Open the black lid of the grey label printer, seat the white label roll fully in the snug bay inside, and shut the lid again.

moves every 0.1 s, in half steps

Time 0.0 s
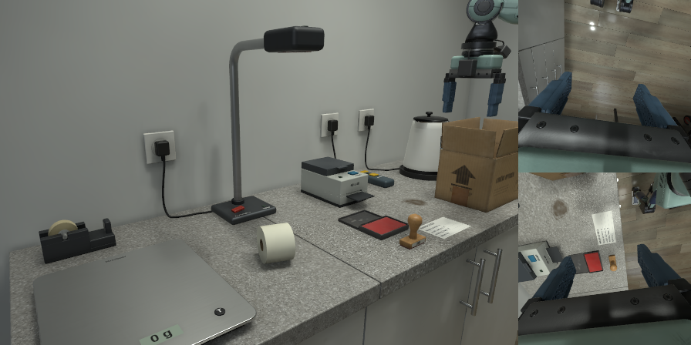C516 R627529468500600500556500417094e689488431 L631529342500600500556500417094e702495336

hold
R501500502
R500504507503504498500
R501510519509510496500
R500518534516516491500e491500504
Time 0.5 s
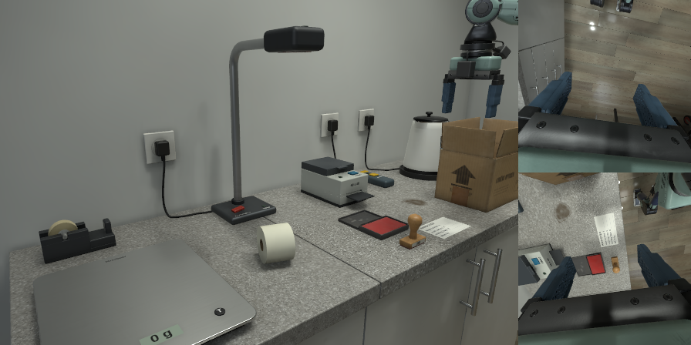C516 R627530470502600503553502415094e689488431 L631529342500600500556500417094e702495336

R503524552525522490500e488500511
R503528567531528488500e485500513
R505528580540532487500e480498509
R504526588548534488500e475498510
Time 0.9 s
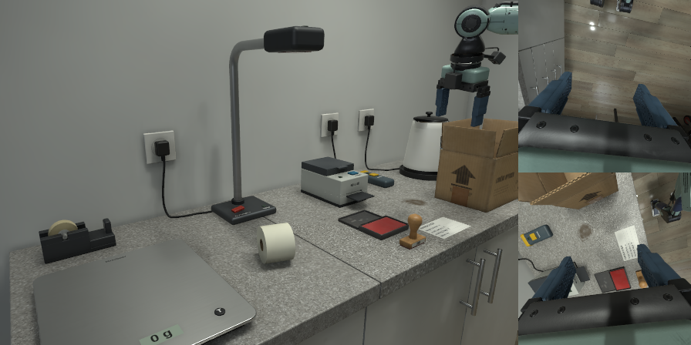C516 R628535482511597522538516409094e686488433 L631529342500600500556500417094e702495336

R501524598556532490500e472500512
R494518605561530493500e470502514
R484510609567526497500e464502515
R473502607570518502500e463502517
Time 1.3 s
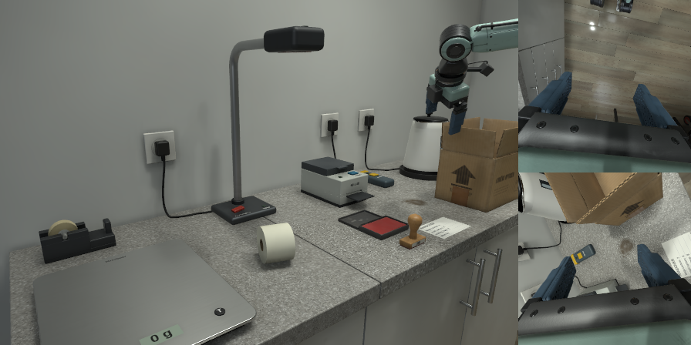C516 R626538501522582553523549416094e681488435 L631529342500600500556500417094e702495336

R458496600571508506500e462502515
R443494592570498512500e462504515
R427494581566488517500e462504515
R411496565561478520500e462506515
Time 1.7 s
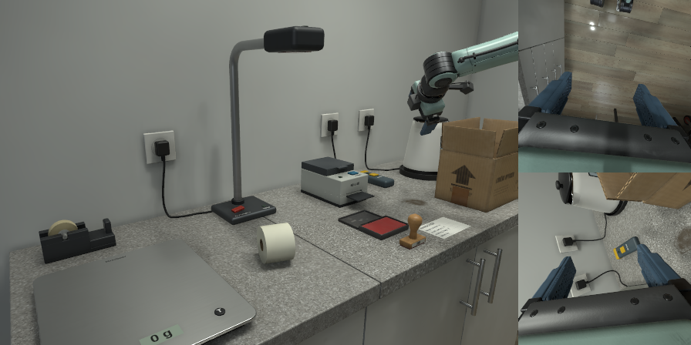C516 R616538517516554582518580443094e673489438 L631529342500600500556500417094e702495336

R395502545552468522500e462506515
R385510525541462523500
R383522507531456522500
R385532490522454521500
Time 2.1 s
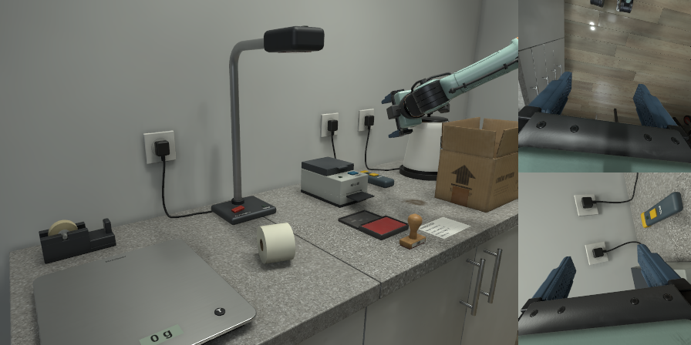C516 R596540522489533594516594469094e666490440 L631529342500600500556500417094e702495336

R389544475513452518500
R399550464506454515500
R411554458498456511500
R427554456496462508500
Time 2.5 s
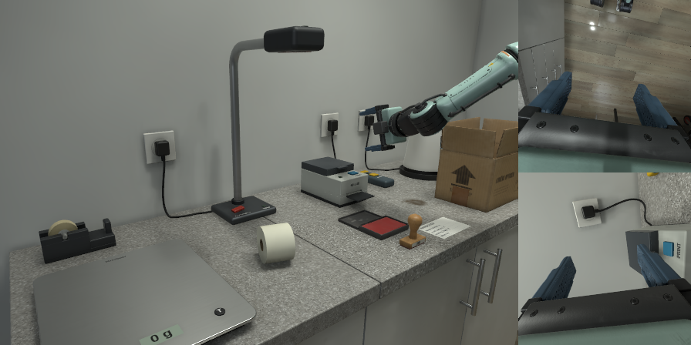C516 R578549516461528588515596477094e661492443 L631529342500600500556500417094e702495336

R441552458492468506500
R455544464492474503500
R466536470493480500500
R479524478496486501500
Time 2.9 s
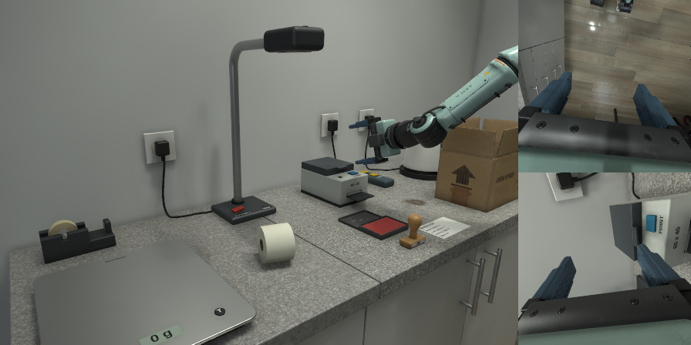C516 R570556509448530580517595475094e658493444 L631529342500600500556500417094e702495336

hold
hold
R500500500
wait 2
R497506507
R493514515
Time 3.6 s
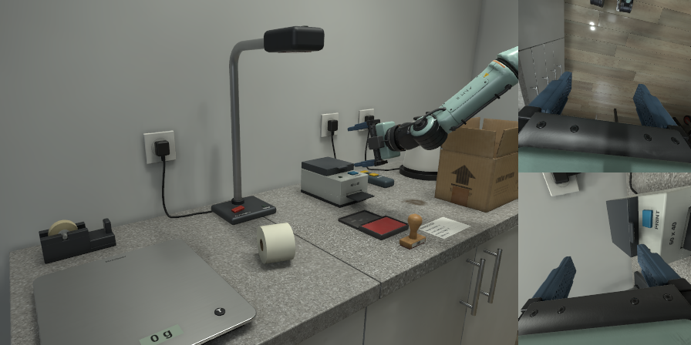C516 R569557509446531578517595475094e657493444 L631529342500600500556500417094e702495336

R485528528
R479536537
R476538542
R478532542
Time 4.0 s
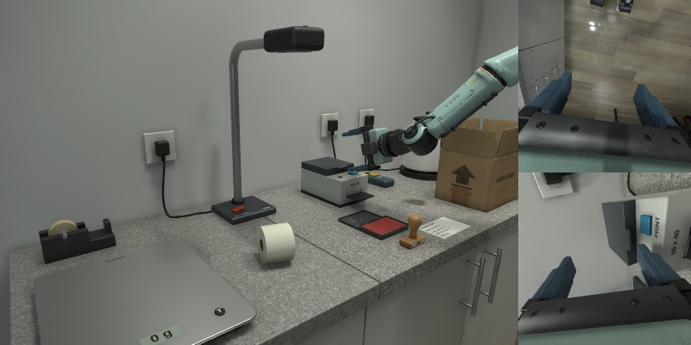C516 R566563514446531579517595475094e650496447 L631529342500600500556500417094e702495336

R478522538
R479514532499500498500
R481508525502498496500
R483504517506496491500
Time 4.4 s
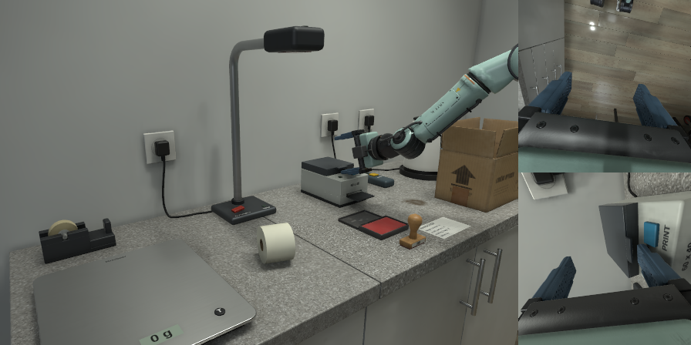C516 R562566521446531578518595475094e645499449 L631529342500600500556500417094e702495336

R483502507511494485500
R484502499514490478500
R484502492518488473500
R487502489521488471500
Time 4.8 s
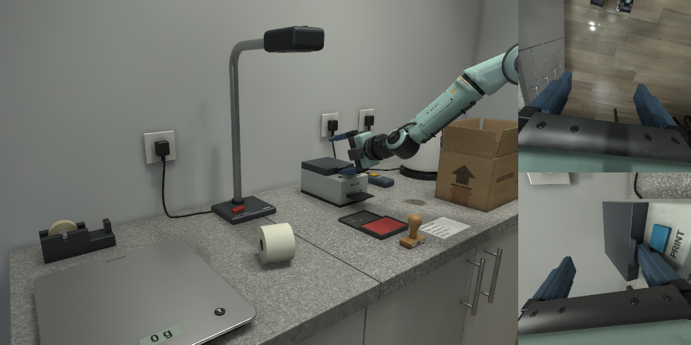C516 R560567521446531578531594484094e643501449 L631529342500600500556500417094e702495336

R487502489521488471500
R487504489521488471500
R489504488520488469500
R489506488520488469500
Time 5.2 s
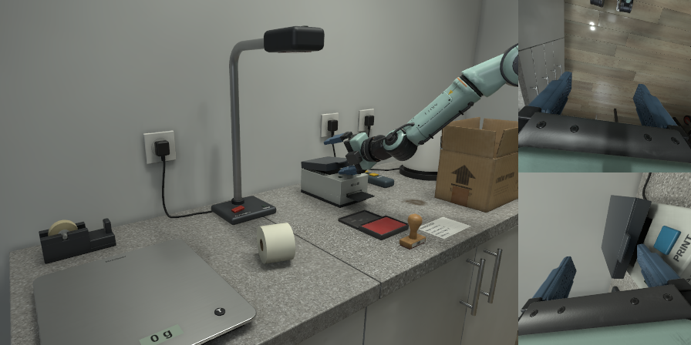C516 R557567519446531578548588499094e641501449 L631529342500600500556500417094e702495336

R490506490520488469500
R491506491518490473500
R494506492514492478500
R497504495510494486500
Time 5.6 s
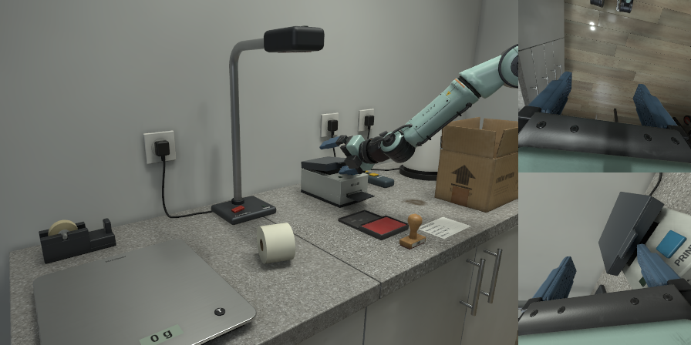C516 R555568517446531578562578512093e640502449 L631529342500600500556500417094e702495336

R499502498506496491500
R500502500
hold
hold
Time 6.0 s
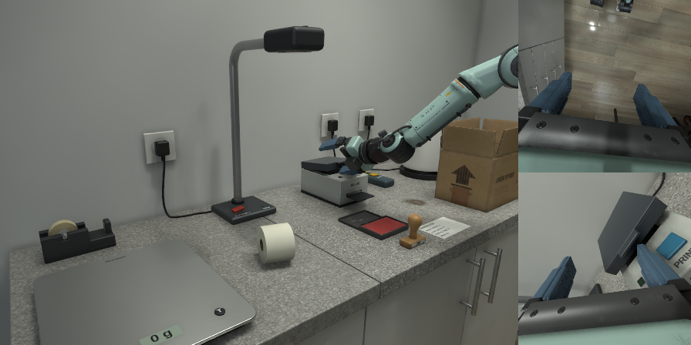C516 R555568517446531578565575515094e640502449 L631529342500600500556500417094e702495336

R501498502496502505500
R503494505493504510500
R506490508488508518500
R507484510483510524500
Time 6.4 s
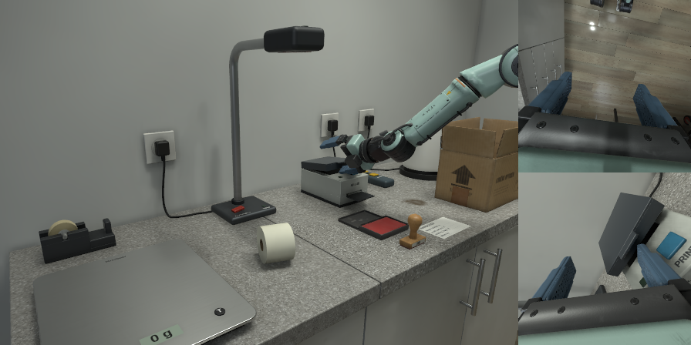C516 R556567518446531578560580509094e641502449 L631529342500600500556500417094e702495336

R509480513479512529500
R512478514477512533500
R513478515477514533500
R513476515477514533500
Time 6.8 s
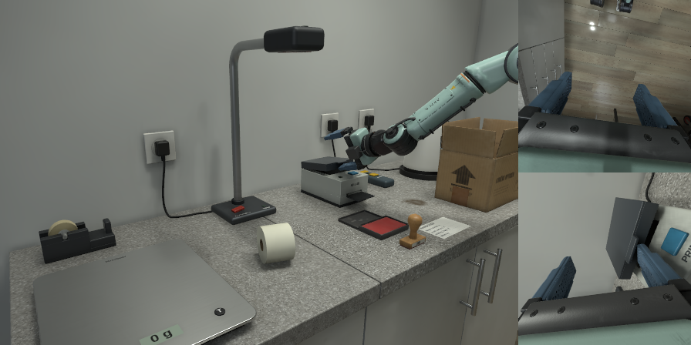C516 R558563520446531578542590493094e643500449 L631529342500600500556500417094e702495336

R513472518477514533500
R511464522479512532500
R505452528481512528500
R499442533482510523500
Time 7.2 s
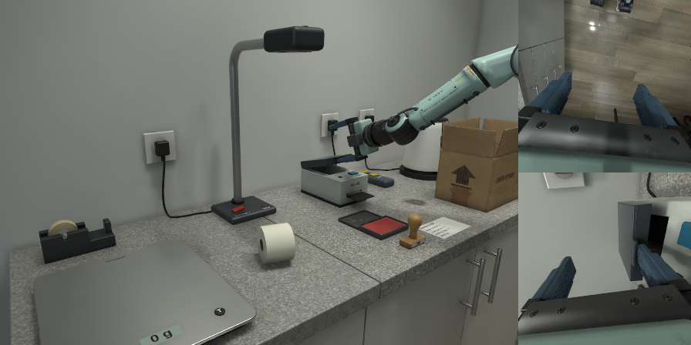C516 R560557525446531578523595478094e646498448 L631529342500600500556500417094e702495336

R489436540486506512500
R479432547491504504500
R469434554494502499500
R462442557493500497500
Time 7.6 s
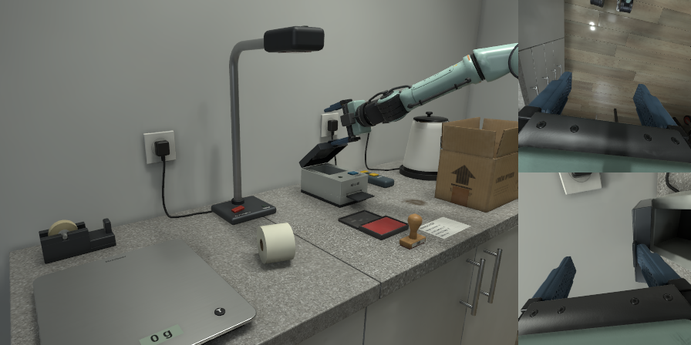C516 R556545533448535578520594471094e646499449 L631529342500600500556500417094e702495336

R455452561495498496500
R453460562495498496500
R455470561495498496500
R458480559
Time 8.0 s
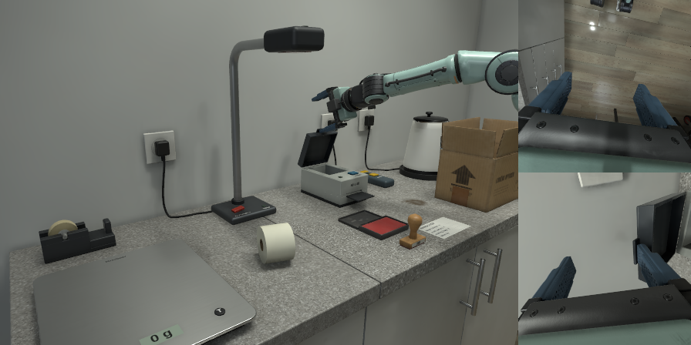C516 R548538544448539576522592468094e639505454 L631529342500600500556500417094e702495336

R462488554496500498500
R466494549
R472494540498500497500
R479494529
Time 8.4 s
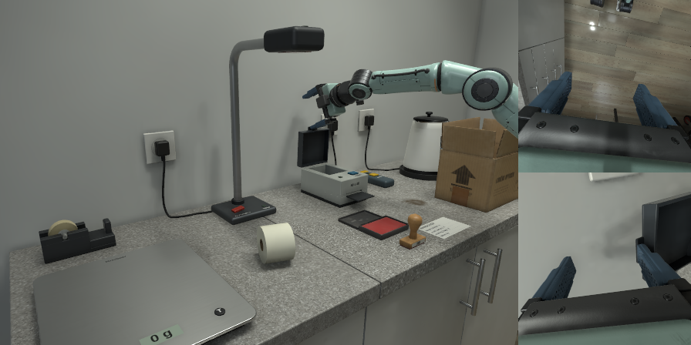C516 R542537553449541575523591466094e632514462 L631529342500600500556500417094e702495336

R492490513499500498500
R504486495
R519480472
R532480455
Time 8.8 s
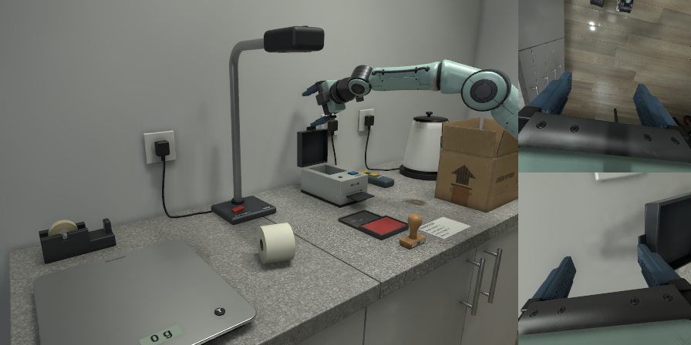C516 R543534551449541575524591466094e632515463 L631529342500600500556500417094e702495336

R534482451
R530490459
R517496476
hold
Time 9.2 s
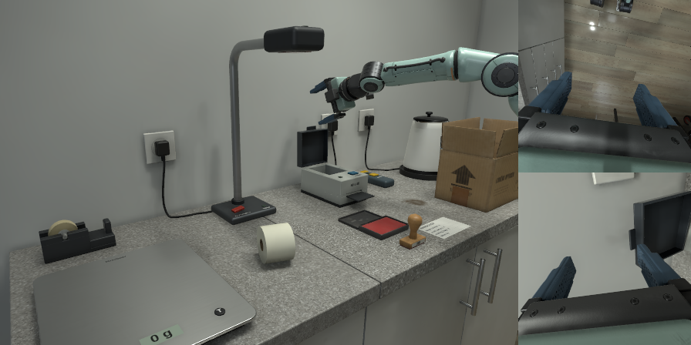C516 R548532544449541575524591466094e638506456 L631529342500600500556500417094e702495336

R502500499
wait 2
R495504486502498496500
R491510470504494492500
R484520440510490486500
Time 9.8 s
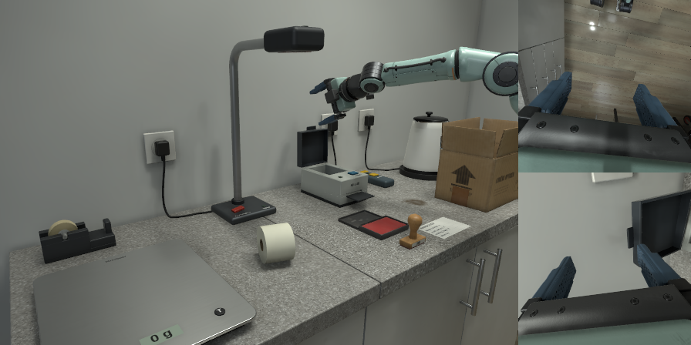C516 R547533542448542575526591467094e638505455 L631529342500600500556500417094e702495336

R479526419515488480500
R473534399519484475500
R470536392521484471500
R469538387521482471500
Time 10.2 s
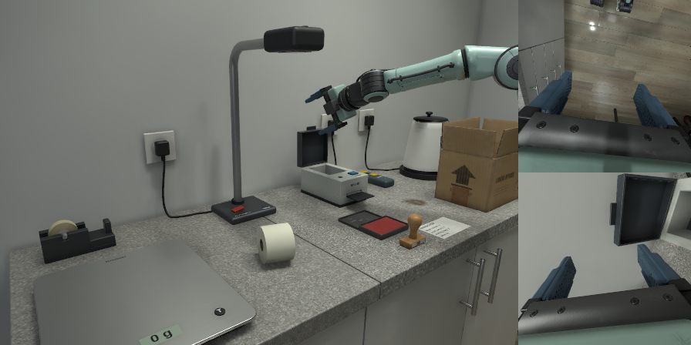C516 R543538526448541575541589480094e640502450 L631529342500600500556500417094e702495336

R470540384522482469500
R470540384521482471500
R470538384521482471500e487504489
R470538384521482471500
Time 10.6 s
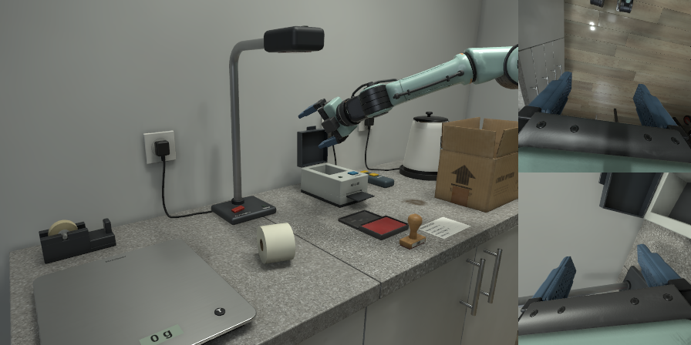C516 R537545505447541574558581497094e639502446 L631529342500600500556500417094e702495336

R469538387522482469500
R469540387521482471500
R468540385521482471500
R471540386521484471500
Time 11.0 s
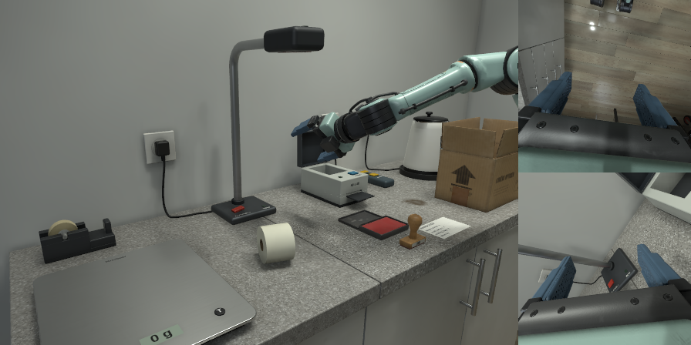C516 R532552485446541574572568514094e634504444 L631529342500600500556500417094e702495336

R470540384522482469500
R471540386521482471500
R471540386521482471500
R471540386521482471500
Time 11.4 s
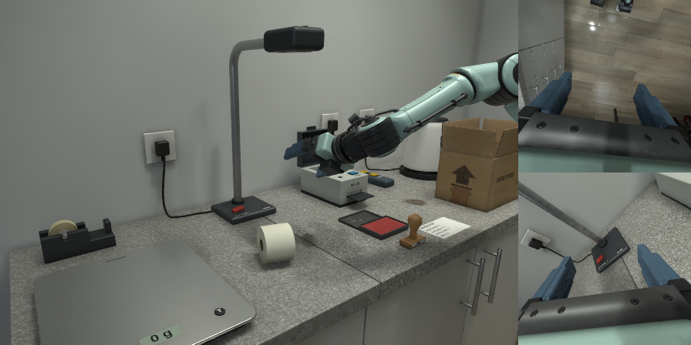C516 R527559464446541573580551531094e626509439 L631529342500600500556500417094e702495336

R470540384521482471500
R470538384521482471500
R470538384521482471500
R471540386522482469500
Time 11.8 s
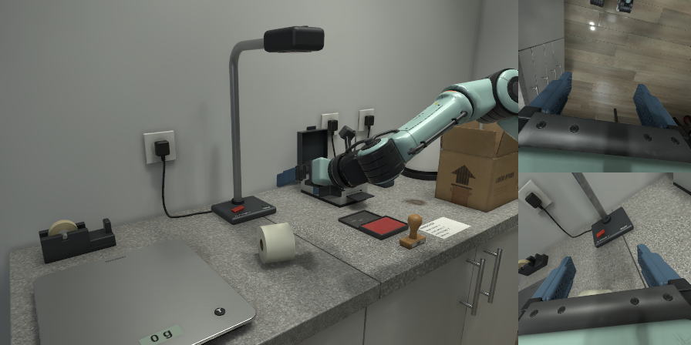C516 R521566443446542573584530545094e618518430 L631529342500600500556500417094e702495336

R469540387521482471500e454568439
R471538393521484471500e459570436
R474534401519486475500e467568435
R479526422515488480500e477554443
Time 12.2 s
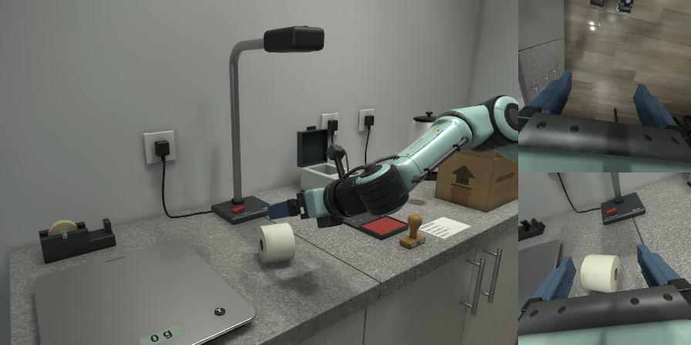C516 R516573424446542573582508556094e610530418 L631529342500600500556500417094e702495336

R485520444510490486500e486540459
R492510471
hold
hold
